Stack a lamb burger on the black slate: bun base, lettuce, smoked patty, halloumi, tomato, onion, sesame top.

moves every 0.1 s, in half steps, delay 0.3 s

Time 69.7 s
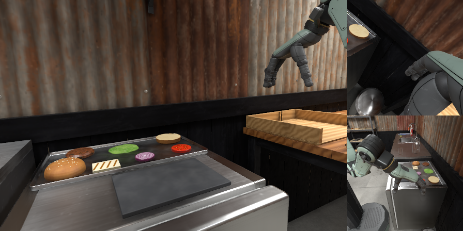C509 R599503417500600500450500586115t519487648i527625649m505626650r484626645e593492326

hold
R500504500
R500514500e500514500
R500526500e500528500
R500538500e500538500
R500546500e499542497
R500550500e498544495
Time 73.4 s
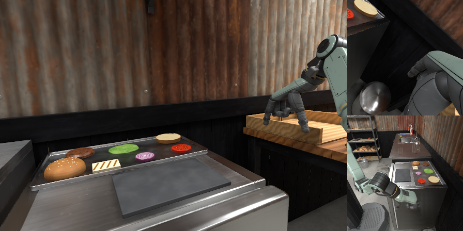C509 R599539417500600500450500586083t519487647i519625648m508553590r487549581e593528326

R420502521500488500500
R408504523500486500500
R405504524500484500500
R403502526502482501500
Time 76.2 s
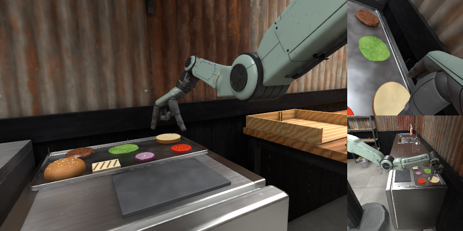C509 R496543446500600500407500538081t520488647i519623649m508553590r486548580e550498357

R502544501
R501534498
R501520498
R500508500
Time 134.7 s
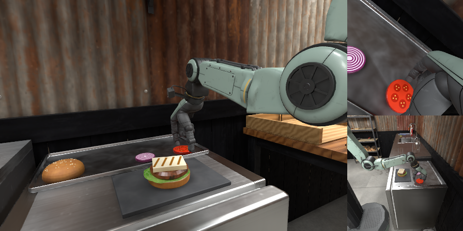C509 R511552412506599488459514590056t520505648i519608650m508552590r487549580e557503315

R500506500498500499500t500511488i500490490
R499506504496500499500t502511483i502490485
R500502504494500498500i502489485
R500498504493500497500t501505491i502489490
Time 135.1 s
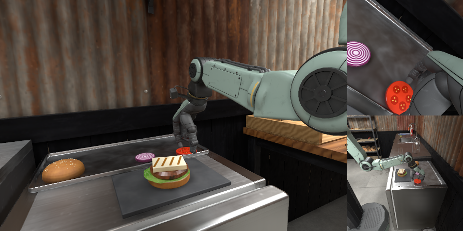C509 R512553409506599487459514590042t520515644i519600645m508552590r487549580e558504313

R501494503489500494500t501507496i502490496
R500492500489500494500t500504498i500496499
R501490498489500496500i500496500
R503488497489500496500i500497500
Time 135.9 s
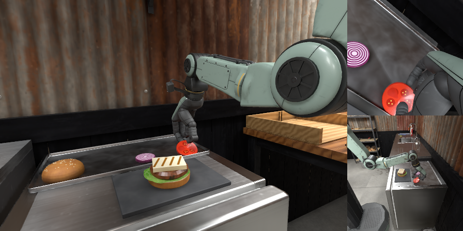C509 R513550409512596475461528587022t522527629i523584631m508552590r487549580e555500321

R506496489i500499500
Rt500502500i500497500m500500499r500500499
Rt500501500i500499500m501500500r500501500
Rt500501500i500501500
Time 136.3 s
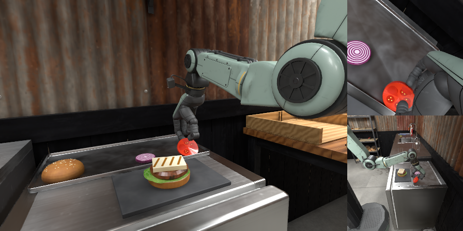C509 R515548407513596473461529587020t522529629i523583630m508552589r487548579e556501320

Rm500500501r500500501
Ri500501500
hold
R501500498t500503500i501496500
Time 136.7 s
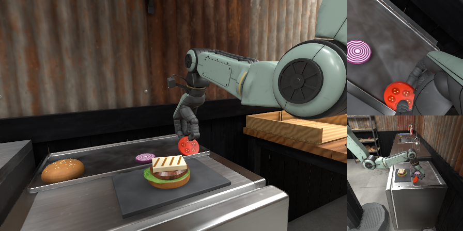C509 R515548407513596473461530587018t522530629i523583630m508552589r487549579e556501320

R503500497t500507500i501493500
R504498495t500510500i501490500
R505498493t500509500i501490500
R503498493t500506500i501495500
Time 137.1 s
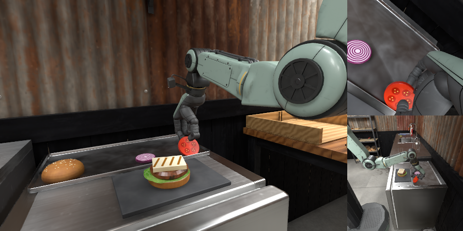C509 R515548406513596473461530587014t522533629i523579630m508552590r487548580e556501319

R502496494t500505500i501496500
R501496496t500494499i500498499m500500499
R501498496t500496498i500495498m500500496r500500497
Rt500499500i500499500m499500500r500500501
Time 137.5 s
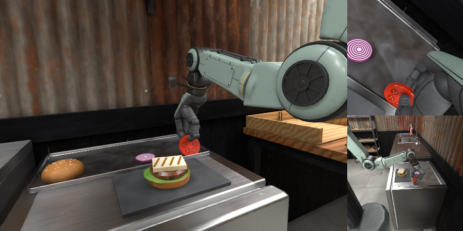C509 R516547405513596473461529587000t523543629i525571631m508552590r487548580e556502318

Rm500500501r500500501
R500498500t500504501
R500494500t500501500i500499500
R500488500t500503499i500496499m500500499r500500498
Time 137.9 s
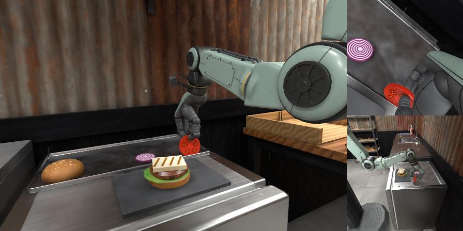C509 R516547405513596473461529587001t523540628i525568630m508552589r487548580e557502318

R500482500t500503498i500495498m500500496r500500496
R500476500
R500470500t500503499m500500496r500500496
R500474500m500500496r500500497
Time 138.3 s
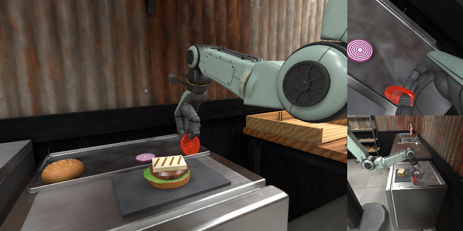C509 R516545405513596473461529587000t522541628i525567631m508552587r487548578e556502318

Rm500500496r500500497
Rm500500496r500501497
Rm500500497r500501497
Rm500501497
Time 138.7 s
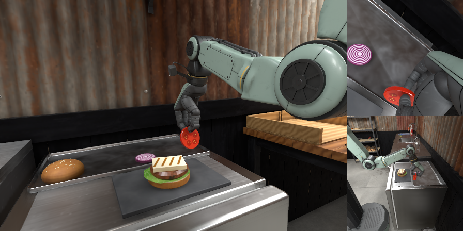C509 R516540405513596474461529587000t522542628i525567630m508552582r487549573e556501319

Rr500501498
hold
R498494495500498500500
R495484479500496500500m500500501
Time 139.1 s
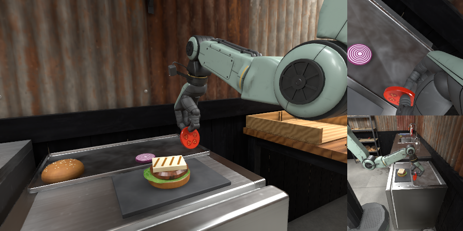C509 R516540405513596473461530587000t522542628i525567630m508553578r487550570e556501319

R489474460500494500500r500500501
R483462442500490500500
R480456428500486500500
R476458414498482499500
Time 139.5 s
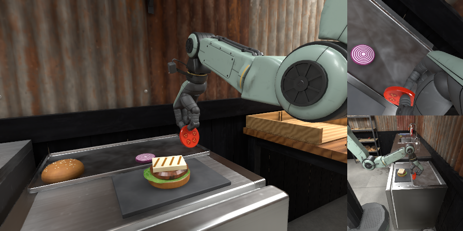C509 R515537400513596474458529586000t522542628i525567630m508553579r487550570e556502317

R474466405498480499500
R472482402498480499500
R474494405496484500500m500500501
R475500412496488500500
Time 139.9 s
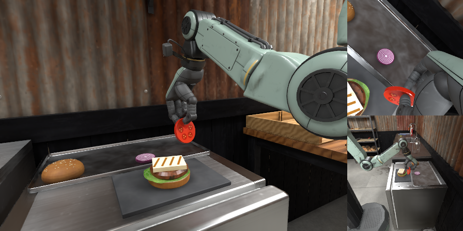C509 R510528382516596477448528580000t522542628i525567630m508553579r487550570e556506308

R479506426498492499500
R483514442
R489518460
R495522479
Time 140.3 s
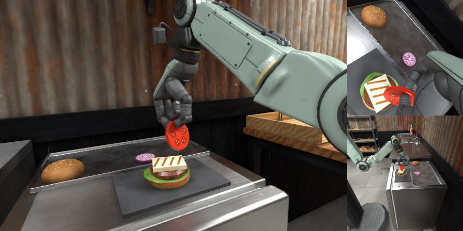C509 R504528363519596478440529575000t522542628i525567630m508553580r487550570e558509297

R498520493i501497499r500500501
R499512502t501500500i500501500m500500502r500499503
R499502504i499503500r500499506
R497498503t500496500i499508500m500499509r500498508
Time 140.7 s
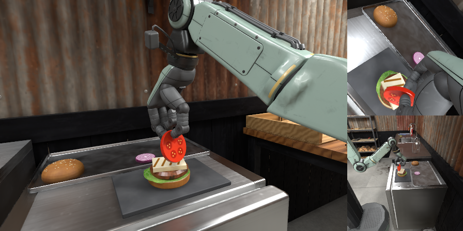C509 R503532357519596478440530575000t522542628i525567630m508553580r487550571e561510292

Rt500499500i500504500r500499506
R499500502t500496500i500505500
R499500502t500498501i500501500
R497502501t500495501i499504500
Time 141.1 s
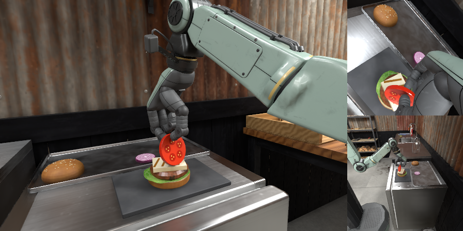C509 R502532358519596477440530574004t522540628i524574631m508552588r487548579e560510293

R497504501501500503500t500498500i499502500
R497504501503500503500t500495500i499505500
R497506501t500498500i500502500
R496506505503500503500t500495500i500504500
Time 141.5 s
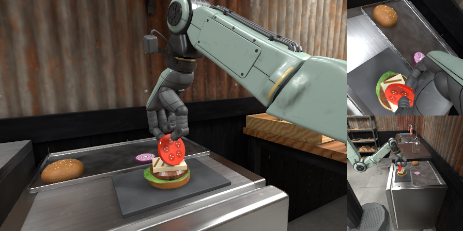C509 R502533358518596478440529575010t522536629i523577631m508552589r487548580e560510292

R495506507503500503500t500498500i500502500
R493508506505500504500t500495500i499505500
R494510504t500498500i500502500
R496512505503500503500t500496500i499504500
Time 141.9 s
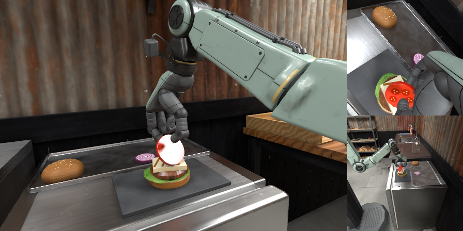C509 R501534359516597480439526575016t522532629i523581631m508552589r487548580e561511291

R496514505505500504500t500498500i500501500
R493514506505500504500t500495500i499504499
R493510508505500504500t500498500i500501499
R492506510t499496500i499504500
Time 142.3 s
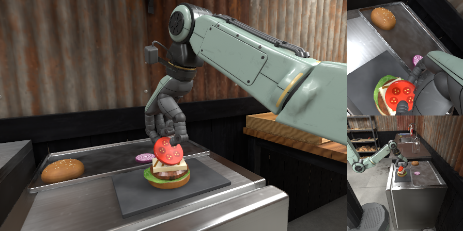C509 R500537361514598483439522576022t522528629i522585631m508552589r487548580e562511290

R493504508502500501500t498494506i498507506
Rt497491512i498509512
Rt497490516i498510516
Rt499492513i499509513
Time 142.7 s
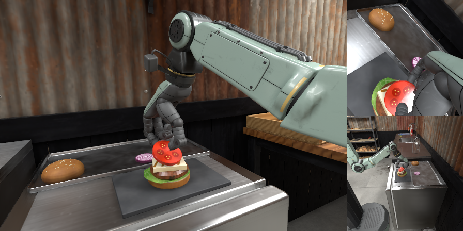C509 R498539363512598485438519576029t521523630i521590632m508552589r487548580e563511290

R500500500t502493508
Rt502496503i500502502
hold
R498498506t501499500
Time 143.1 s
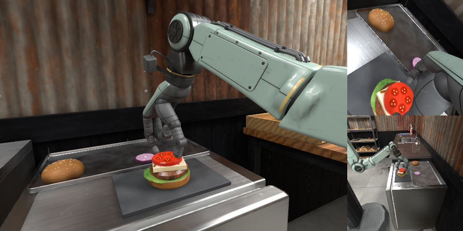C509 R498539363512598485438519576048t519511648i519603650m508552589r487548580e562511290

R491492518t499496500i500504500
R484488532500502500500t498495500
R475488550502506501500
R467490567504512501500
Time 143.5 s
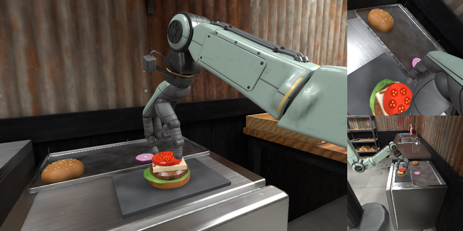C509 R497538364512598485438519576051t521508649i519604650m508552589r487548580e561511291

R461494577504516501500
R459502581503518503500
R462518578503520503500
R465530570506520502500
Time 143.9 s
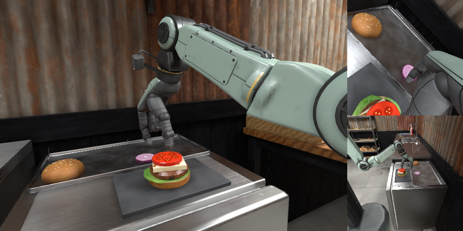C509 R490536378511598486445518581056t519504649i519607650m508552589r487548580e553507302

R470538557506516502500
R478540543506512502500
R484534530504508501500
R490524520
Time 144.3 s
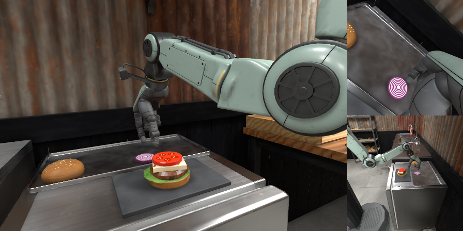C509 R482542394507599486456516588056t519504649i519607650m508552589r487548580e546502311

R497512509502502501500
hold
hold
hold
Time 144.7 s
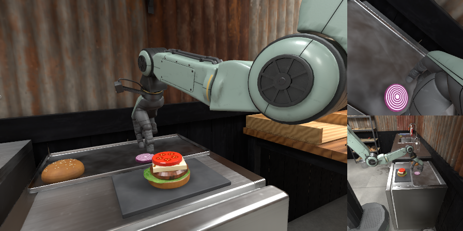C509 R480547399506599487460515590056t519504649i519607650m508552589r487548580e544500314

R498516499
R500530500
R502524494
R504512489
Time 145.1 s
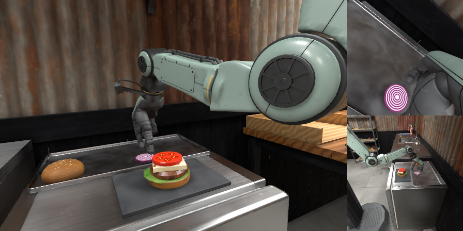C509 R479549399506599487460514590056t519504649i519607650m508552589r487548580e544501313

R509504482
R512502474
R513500471
R512500473t500501500i500499500
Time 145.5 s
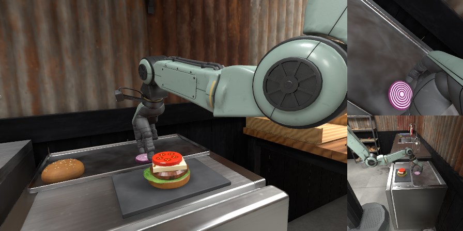C509 R481552397506599487460514590056t519504649i519607650m508552589r487548580e546502311

R508502484t500504500i500496500
R502506494t501507499i500492497
R499506502t501509494i501490491
R499506504496500499500t502511486i502489486
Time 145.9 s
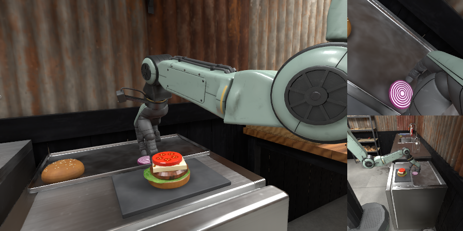C509 R483552391506599488460514591055t519506649i519606650m508552589r487548580e549505306

R500504504493500497500t502510483i503489484
R500500504491500497500t502508486i502489489
R500494504491500497500t501507493i502489495
R501490503489500494500t500508497i500495499
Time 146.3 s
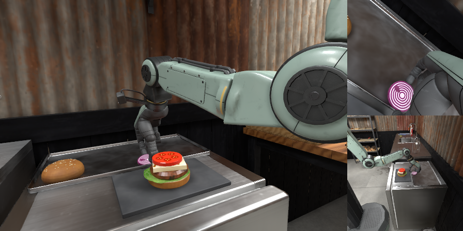C509 R483553392507599485460517590034t521520636i521594635m508552589r487548580e548504308

R503490499489500494500t500502499i500496500
R501490496491500497500i500497500
R501488496493500497500t500499500
R504488495494500498500t500502500i500499500
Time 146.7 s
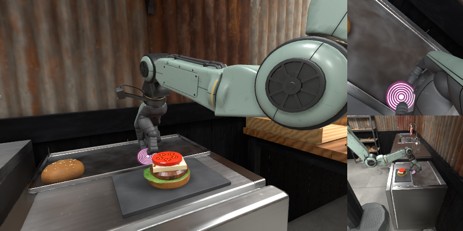C509 R483552392511597477461525588022t522528629i522585631m508552589r487548580e545501313

R505490493i500498499r500500499
R506492489t500501500i500499500r500500501
Ri500499500r500500501
Rt500501500i500501500
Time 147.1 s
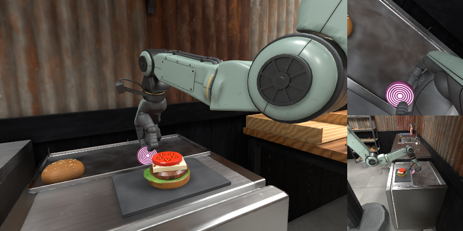C509 R484549391512596473461529587020t522528629i523582630m508552589r487548580e545501314

R500500500
Rr500500499
Rt500501500i500498500
R499500497t500505500i500495500
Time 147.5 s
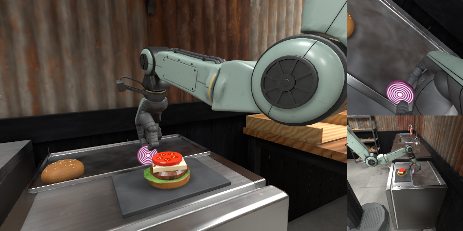C509 R484549390512596473461529587019t522529629i523582630m508552589r487548580e545501313

R498502495
R498502495i500495500
R499500497t500502500i500495500
Ri501495500
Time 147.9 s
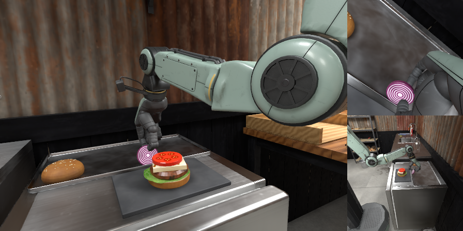C509 R484549389512596473461529587013t522533629i523579630m508552589r487548579e545501313

Rt500502500i501495500
Rt500503500i501495500
Rt500504500i500495500
R499500502t500504500i500497500
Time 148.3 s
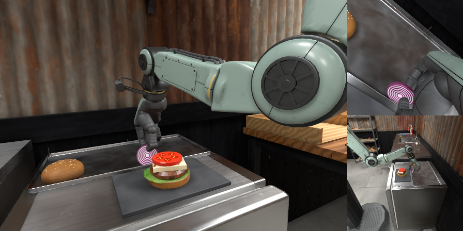C509 R484549389512596473461529587008t522536629i524573630m508552589r487548579e545501313

R499498502t500503500
R500496500t500504500
R500492500t500504500
R500486500t500501499i500498499
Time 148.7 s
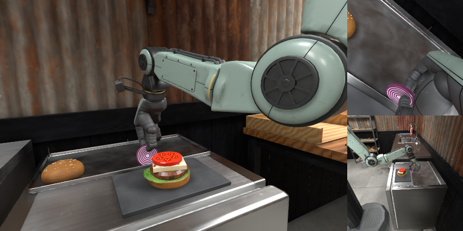C509 R484549389512596473461529587001t522540629i524569631m508552589r487548579e545501313

R500480500t501503498i501495498m500500497r500500497
R500474500m500500496r500500496
R500470500t500503499m500500496
R500480500m500500496r500500497
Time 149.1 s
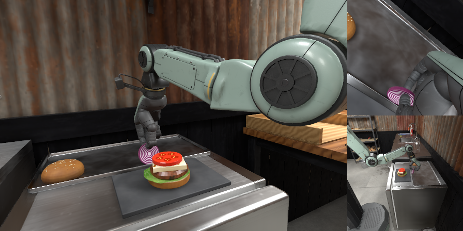C509 R484546389512596473461529587000t522542628i525568630m508552588r487548579e545501313

R500492500m500500496r500500497
Rm500500496r500500497
Rm500500496r500501497
Rr500501497
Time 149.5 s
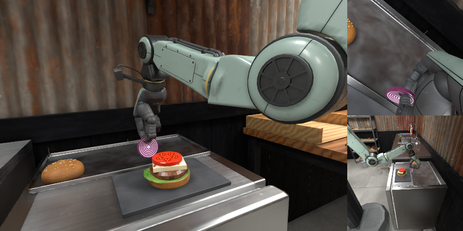C509 R484542389512596473461529587000t522542628i525567630m508552583r487548574e544500314

Rm500501498
R501498498r500501498
R506486489r500502499
R514472475500498500500
